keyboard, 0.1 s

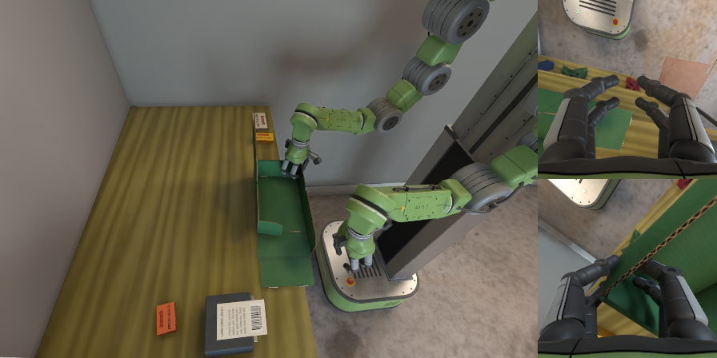R 141 734 661, -1 100 0, -64 0 -77, 5, tips 19 -17 144, 18 3 140, -18 15 144, -18 -14 143. L 264 674 310, 14 99 3, 32 -2 -95, 24, tips 18 20 147, 18 -20 147, -18 -20 146, -18 20 147. Base. Camera 1546, 5 76 65, 100 -7 0

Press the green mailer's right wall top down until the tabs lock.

R> x2 L> f1
